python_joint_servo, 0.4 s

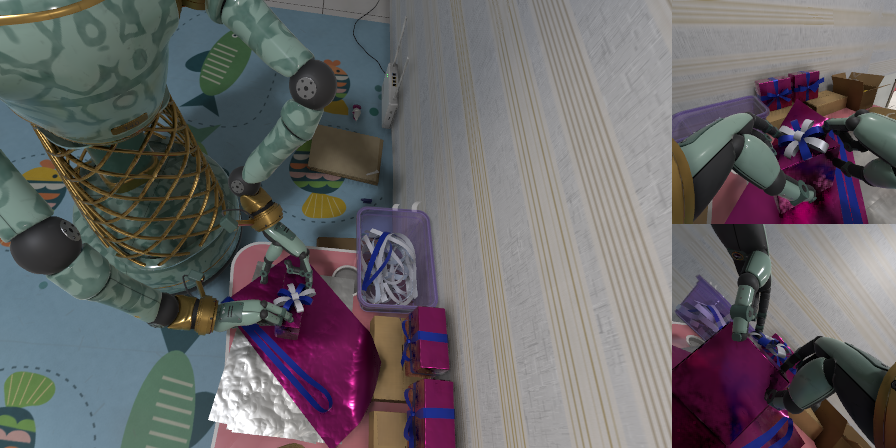R joints 62 0 23 48 -60 56 0, 468 20 355, 47 48 -74, 51 53 67, 17, tips 13 21 104, 13 64 105, 6 37 56. L joints 74 16 38 98 -1 74 11, 426 74 373, 45 -48 -75, -78 -62 -8, 49, tips 13 2 104, 13 -81 105, 5 -37 62. Torso joints 293. Camera 630 -101 1113, -28 39 -88, 66 74 12
right.servo_j([1.089, 0.008, 0.400, 0.836, -1.041, 0.977, -0.004])
right.gripper.move(0.017)
right.move_thumb(0.013, 0.021, 0.104)
right.move_index(0.013, 0.064, 0.105)
right.move_middle(0.006, 0.037, 0.056)
left.servo_j([1.299, 0.275, 0.664, 1.718, -0.025, 1.298, 0.196])
left.gripper.move(0.049)
left.move_thumb(0.013, 0.002, 0.104)
left.move_index(0.013, -0.081, 0.105)
left.move_middle(0.005, -0.037, 0.062)
torso.move(0.293)

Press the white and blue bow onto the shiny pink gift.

right.servo_j([1.087, 0.007, 0.399, 0.834, -1.040, 0.972, -0.003])
right.gripper.move(0.014)
right.move_thumb(0.013, 0.022, 0.103)
right.move_index(0.014, 0.060, 0.104)
left.servo_j([1.363, 0.252, 0.680, 1.741, 0.142, 1.250, 0.084])
